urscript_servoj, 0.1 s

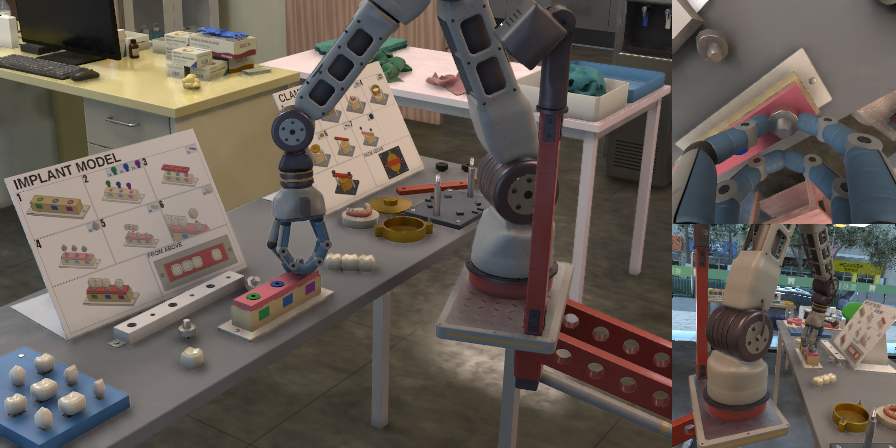R joints -27 16 126 12 40 161, 645 214 76, -9 11 -99, -80 -60 1, 23, tips 18 -19 146, 18 19 146, -18 6 141, -18 -5 141. Torso joints 369. Base. Camera 82 1785 826, 28 -88 -37, -95 -30 0
servoj([-0.4669, 0.2729, 2.2066, 0.2101, 0.7047, 2.8066])
rq_move(209)
set_thumb([0.018, -0.019, 0.146])
set_index([0.018, 0.019, 0.146])
set_middle([-0.018, 0.006, 0.141])
set_ring([-0.018, -0.005, 0.141])
set_torso([0.369])
set_base([0.000, 0.000, 0.0000])

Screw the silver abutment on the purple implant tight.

servoj([-0.4662, 0.2686, 2.2134, 0.2226, 0.6782, 2.9774])
rq_move(236)
set_thumb([0.018, -0.020, 0.146])
set_index([0.018, 0.018, 0.146])
set_middle([-0.018, 0.005, 0.141])
set_ring([-0.018, -0.004, 0.141])
